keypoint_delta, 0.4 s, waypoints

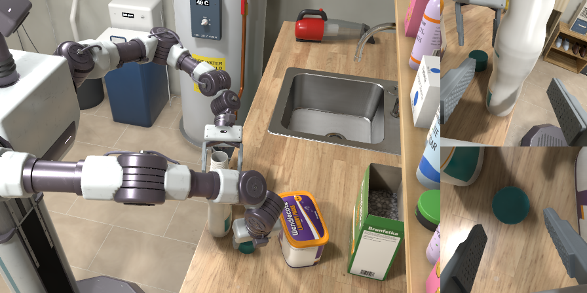R 73 960 711, -9 94 33, 97 1 25, 70. L -2 871 893, -6 32 -95, -100 0 6, 90. Camera 1925, 0 66 75, 100 1 0

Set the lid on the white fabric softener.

R493539527500500502500499502 L496523425501498499501496498
